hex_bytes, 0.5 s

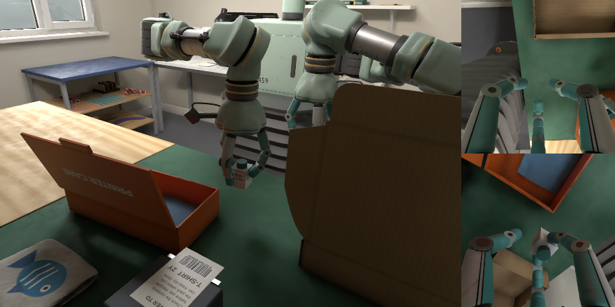R 19 300 550, -1 100 0, 44 1 90, 44, tips 0 -39 147, 22 14 148, -23 12 148. L 182 272 649, 0 100 0, -10 -1 -100, 41, tips 0 28 146, 25 -14 146, -25 -14 146. Camera 431, 0 43 90, 100 -1 0

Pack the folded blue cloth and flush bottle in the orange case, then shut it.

C3D7347FF81B80CD7DCC08008008008008008008008008007FC7FE7FF800800800B69800800800800800800800800800
